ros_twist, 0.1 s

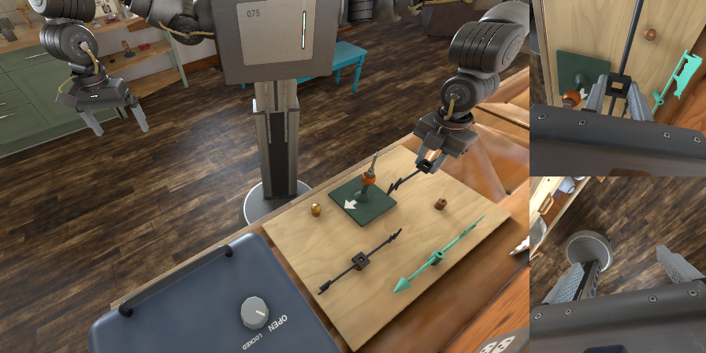R 380 -429 303, 0 0 -100, 0 -100 0, 110. L 490 350 186, 0 0 -100, 87 49 1, 32. Camera 936 -57 679, -67 -2 -74, 5 100 -7

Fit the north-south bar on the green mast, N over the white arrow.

right_twist: {linear: {x: 0.000, y: 0.000, z: 0.000}, angular: {x: 0.00, y: 0.00, z: 0.00}}
right_gripper: {position: 0.110}
left_twist: {linear: {x: -0.053, y: -0.213, z: 0.153}, angular: {x: 0.00, y: 0.00, z: 0.00}}
left_gripper: {position: 0.001}
